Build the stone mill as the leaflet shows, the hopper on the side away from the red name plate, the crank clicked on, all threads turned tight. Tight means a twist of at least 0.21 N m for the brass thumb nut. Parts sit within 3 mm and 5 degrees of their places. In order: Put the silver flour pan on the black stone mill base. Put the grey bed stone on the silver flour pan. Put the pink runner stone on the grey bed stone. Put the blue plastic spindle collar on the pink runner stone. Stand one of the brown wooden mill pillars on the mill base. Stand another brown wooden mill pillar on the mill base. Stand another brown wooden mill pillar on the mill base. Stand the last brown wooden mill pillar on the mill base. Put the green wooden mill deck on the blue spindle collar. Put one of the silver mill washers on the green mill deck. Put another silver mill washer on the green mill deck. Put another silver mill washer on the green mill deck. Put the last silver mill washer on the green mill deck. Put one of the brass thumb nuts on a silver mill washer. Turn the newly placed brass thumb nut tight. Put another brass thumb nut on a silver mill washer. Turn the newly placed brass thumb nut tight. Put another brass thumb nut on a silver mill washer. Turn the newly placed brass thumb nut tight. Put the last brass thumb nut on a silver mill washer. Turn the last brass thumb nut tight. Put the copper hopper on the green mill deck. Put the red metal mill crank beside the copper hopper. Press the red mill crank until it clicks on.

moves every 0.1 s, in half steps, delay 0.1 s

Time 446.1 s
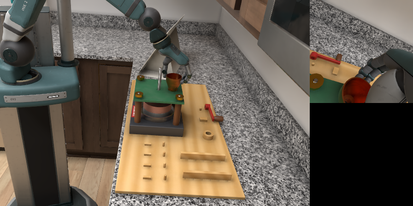C529 R527610495499598520594508467050t515510624i524574625m506576625e420517496

hold
hold
Rt501508500i500496499m500497499
Rt500501500i500499500m500499500
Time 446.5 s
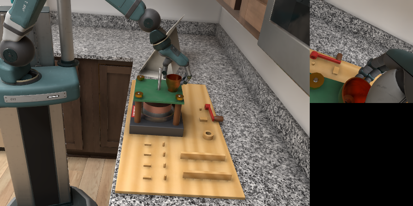C529 R527611495499598520594508467050t515510624i524574625m506576625e420517496

Rt500498500i500502500m500502500
Rt500496500i500504500m500504500
Rt500496500i500505500m500505500
hold
Rt500502500i500506500m500504500
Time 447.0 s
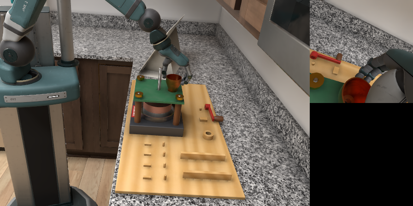C529 R527611495499598520594508467058t515506625i524578625m506580625e420517496

Rt500504500m500503500
hold
hold
R500492500
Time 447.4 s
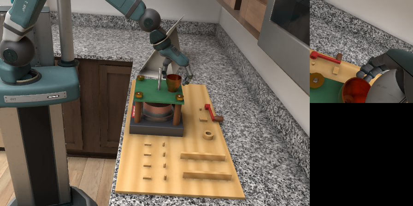C529 R527611495499598520594508467061t515507625i524583625m506583625e420517496

R500480500
R507466505498496500500
R522456513496492501500
R545462525492484501500
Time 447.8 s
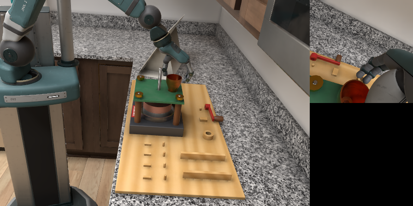C529 R527607495499598520594508468060t515508625i524584625m506584625e419517496

R569480540488474500500
R585498549486468500500
R591508552486468498500
R592516554486468498500
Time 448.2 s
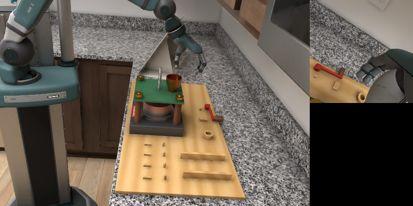C529 R538602501496599513598507481060t515509625i524584625m506584625e429522498

R589524553485470496500
R583542548487472496500
R571564539489478496500
R553584528493484495500
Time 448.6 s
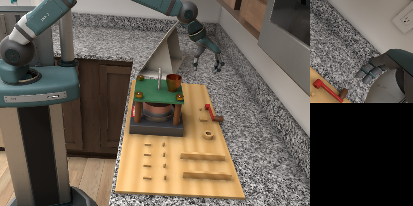C529 R557606511495600501600505503060t515509625i524584625m506584625e446536502

R533598517
R520602509500498498500
R511602504
R508592501
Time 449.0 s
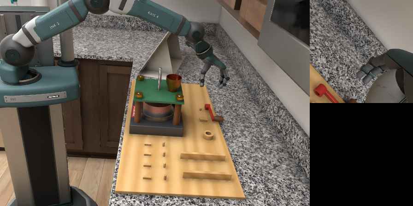C529 R567624516496600496599504512060t515509625i524584625m506584625e456548504

R506576499
R504554499
R502534500
R500518500
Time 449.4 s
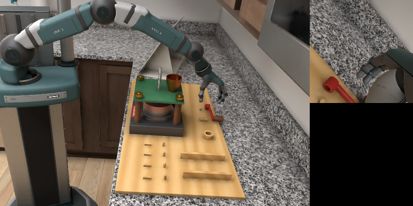C529 R569643516497600496599504512060t515509625i524584625m506584625e461556504

R500506500
hold
hold
hold
R504510499t500506500i500494500m500494500
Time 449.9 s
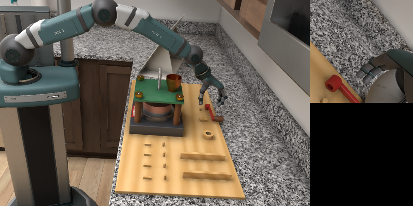C529 R569645516497600496599504512060t515509625i524584625m506584625e461557504

R508522499t500512500i500488500m500488500
R510534498498498500500t500512500i500488500m500488500
R510538498t500511500i500488500m500488500
R506532499500500498500t500509500i500495500m500495500
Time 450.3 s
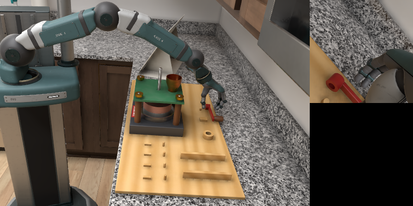C529 R570649516497600496599504513041t515518625i524574625m506574625e463561504

R502520500t500503500i500495500m500495500
R498510500t500504500
Rt500502499
Rt500501500m501500500
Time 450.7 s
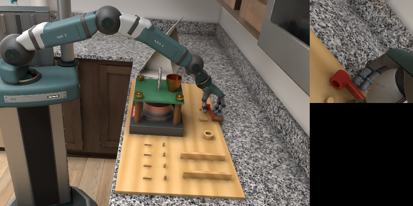C529 R571654516497600496599503513026t516525625i524566625m506567625e464564504

Rt500501500m501500500
Rt500504500i500495500m500495500
Rt500505500
Rt499505500i500495500m499495500
Rt499504500i500495500m500495500
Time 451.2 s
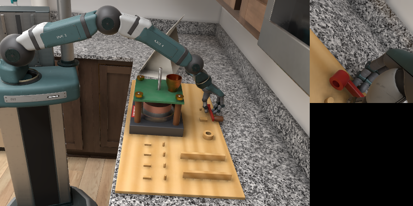C529 R571654516497600496599503513017t516530624i524562625m507562625e464564504

Rt500504500i500495500m500495500
Rt500505500i500494500m500495500
Rt500505500i500494500m500495500
Rt500505500i500497500m500495500
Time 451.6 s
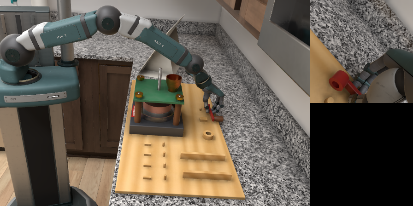C529 R571654516497600496599503513008t515534624i524557626m506557625e464564504

Rt500500499i499500499m500495500
Rt501507497i498495498m500498498
Rt502518493i497489496m499494496
Rt503528488i497485494m499490493
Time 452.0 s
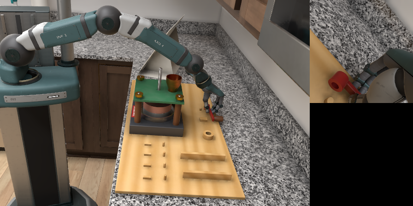C529 R571654516497600496599503513004t515535624i524555625m507554625e464564504

Rt503529488i497485494m499488494
hold
Rm498488494
Rm498488493
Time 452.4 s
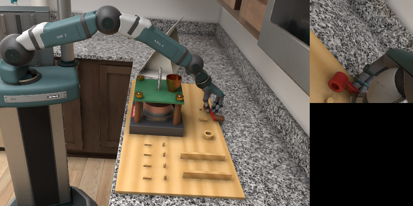C529 R571654516497600496599503513002t515537624i525554626m507554625e464564504

hold
hold
R500490500
R498474500
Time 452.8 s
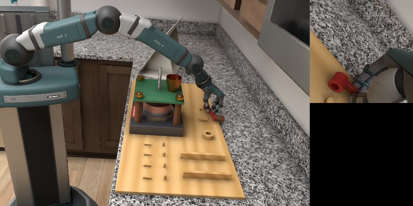C529 R571654516497600496599503513002t515537624i525554626m508554625e464564504

R496446499
R491422495
R487402492501500494500
R478394489502502488500
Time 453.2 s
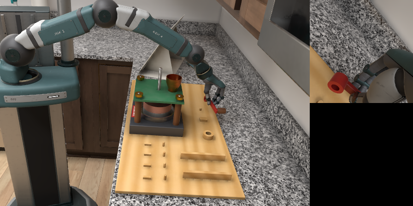C529 R570642515498600496599502513002t515537624i525554626m508554625e462558504

R469392485503502479500
R462394480502504471500
R458400478503504467500
R456408477503504465500
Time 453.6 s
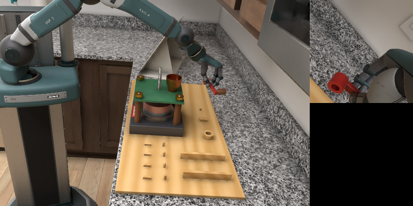C529 R564620512515599497598485511002t515537624i525554626m508554625e449539502

R456416477502504463500
R454422477502504463500
R452428477500504464500
R452434477500504464500t504527487i496487494m497486492
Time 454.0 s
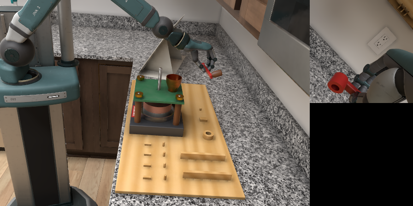C529 R556602508541591498591459507002t515537624i525554626m508554625e433524500

R452438475500504464500
R452442475500504464500
R450444476500504464500t505527488i497486494m503489494
R450446476500504464500
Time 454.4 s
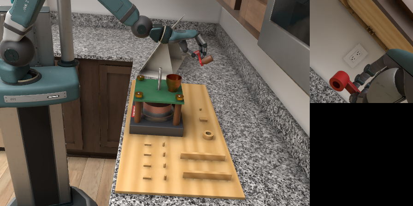C529 R546588503564577497577436505002t515537624i523555626m501553624e419517499

R450450476500504464500
R450454476500504464500
R450456476500504464500
R450458476500504464500t502527488m499488494
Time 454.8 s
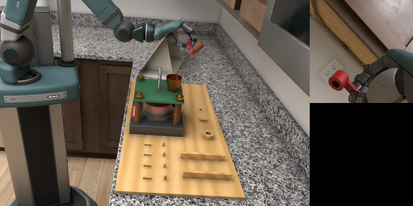C529 R536577498582557495557418502002t516537624i524555626m506553625e410513498

R450460476498506462500
R448462476498506462500
R448466476498506462500
R448468476498506464500
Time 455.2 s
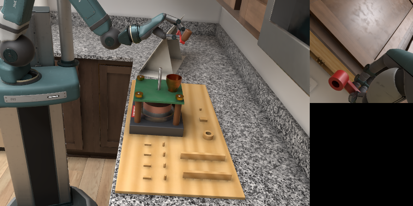C529 R525568493594533491533406502002t516537624i524555626m507553625e406512497

R448472478498506464500
R450476480498504464500
R457482483497504470500
R465488485498504476500
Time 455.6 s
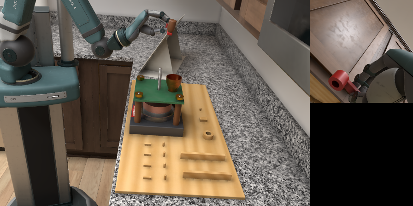C529 R514561488599508488508400502002t516537624i524555626m507553625e408513496

R476494490497502482500
R487496494498502488500t501527488m498488493
R495498497
hold
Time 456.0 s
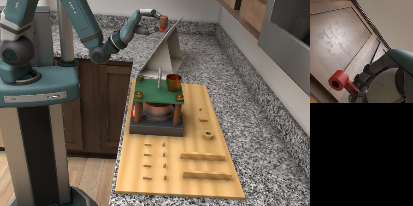C529 R510559487599497486498400503002t516537624i524555626m507553625e411514495

hold
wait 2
R500506500e500508500
R500518500e500520500
R500534500e500534500
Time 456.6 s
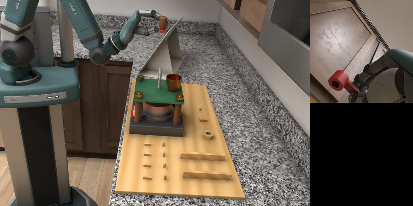C529 R510560486599496486497400503002t516537624i524555626m508553625e412514495

R500546500e504542499
R500554500e512548498
R500548500e508546499
R500542500e502542500
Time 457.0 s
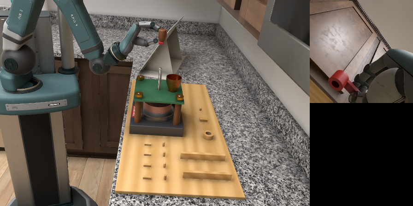C529 R510570486599497486497400503002t516537624i524555626m508553625e413523495

R498540500e500540500
R498538500t500527488e498540500
R500538500e496540501
R500542500e500542500
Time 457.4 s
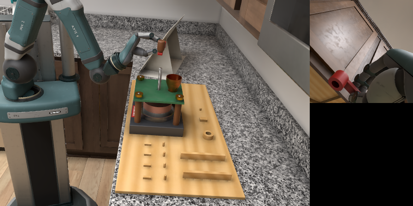C529 R510579486599496486497400503002t516537624i524555626m508553625e413531495

R500540500e500542500
R500540500e498540500
R500540500e498542500
R498540500e496542501
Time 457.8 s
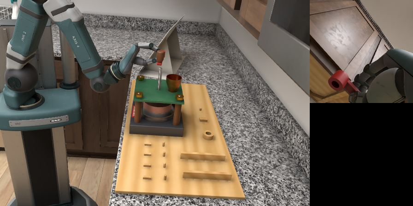C529 R510588486599496486497400503002t516537624i524555626m508553625e413540495

R500532500e488540502
R500518500e486528502
hold
R498500500
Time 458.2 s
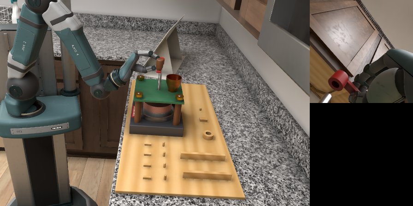C529 R510593486599496486497400503002t516537624i524555626m508553625e412548495

Ri497487495
hold
hold
R500504500498502498500
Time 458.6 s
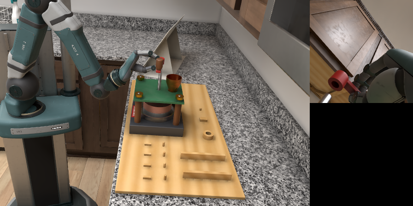C529 R510593486599496486497400503002t516537624i524555626m508553625e411548495

R500506500495504497500
R502510500493506497500
R502512500491506497500
R502514500
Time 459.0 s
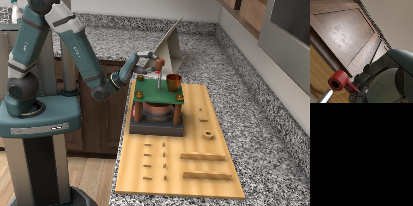C529 R510594486598494483495400507002t516537624i525555626m508553625e414549495

R500512500498502498500
R500510500t499526489
R500508500
R500506500
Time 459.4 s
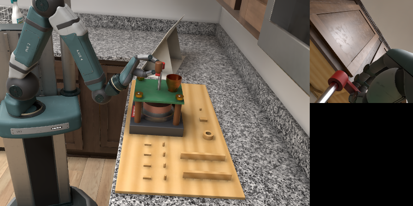C529 R510597486598493482495401509002t516537624i524554626m508553625e417550494

R500504500
hold
R500502502
R498502502
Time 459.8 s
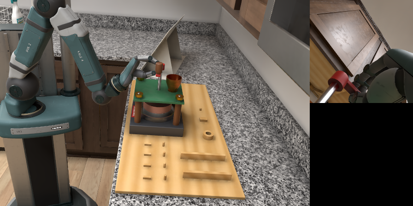C529 R510598486598493482495401509002t516537624i524554626m508553625e418551494

R498502500
R498500498
R500500498
R500502498t500527488i497488495m497487492
R500506500
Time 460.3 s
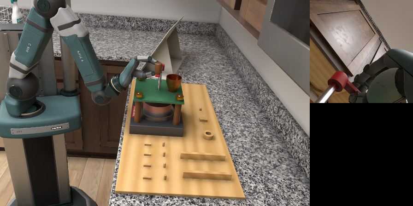C529 R510598486598493482495401509002t516537624i524554626m508553625e419551494

hold
Rm503491495
hold
hold
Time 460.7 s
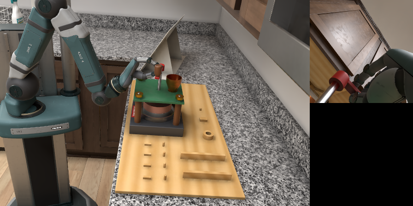C529 R510599486598493482495401509002t515537624i525555626m502553624e419551494

R504504499t500526489m500488494
R506508499
R508508499
R508508499
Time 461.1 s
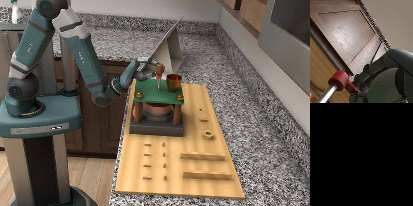C529 R510600486598493482494401509002t515537624i525555626m506554625e421552494

R506506499
hold
Rt499525489m499487492
hold
R502500500500500500500
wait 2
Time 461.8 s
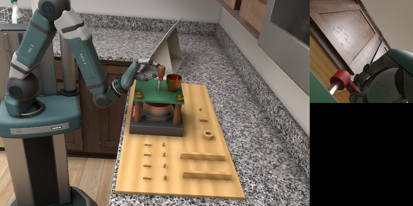C529 R511601486598493482494401509002t515538624i525555626m506554625e422553494

hold
R500500500500500500500
hold
hold
hold
